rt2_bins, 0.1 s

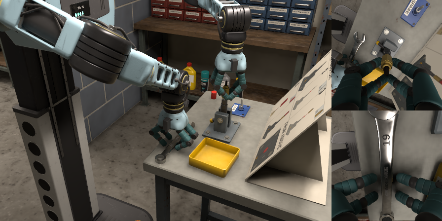R 366 12 -5, 0 0 -100, 100 -3 0, 29, tips 19 -22 109, 19 23 109, -19 23 109, -19 -23 109. L 485 133 144, -1 0 -100, 88 48 -1, 13, tips 18 15 130, 19 -15 131, -19 -5 128, -19 7 128. Base. Camera 682 -688 575, -38 77 -51, 90 43 -1

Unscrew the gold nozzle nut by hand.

0 128 128 128 128 128 128 188 128 128 128 128 128 128 128 128 128 128 128 128 129 131 128 128 128 172 254 128 128 128 128 127 129 128 127 129 128 129 128 128 128 128
